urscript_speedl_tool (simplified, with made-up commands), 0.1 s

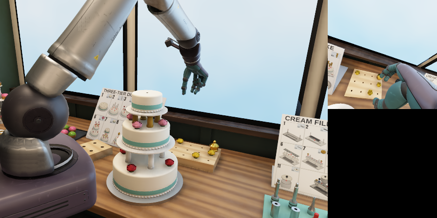R 109 194 955, -17 98 7, 66 6 75, 52, tips 15 16 124, 24 84 126, 6 83 125, -10 40 65, -21 40 59. Base. Camera 1343, 1 28 96, 100 -4 0

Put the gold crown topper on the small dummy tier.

speedl(in_tool([-0.068, 0.203, 0.123, -0.10, 0.18, 0.32]), a=5)
rq_move(101)
set_thumb([0.000, 0.000, 0.000])
set_index([0.000, 0.000, 0.000])
set_middle([0.000, 0.000, 0.000])
set_ring([0.000, -0.002, 0.011])
set_little([0.000, 0.000, 0.000])
set_base([0.000, 0.000, 0.00])
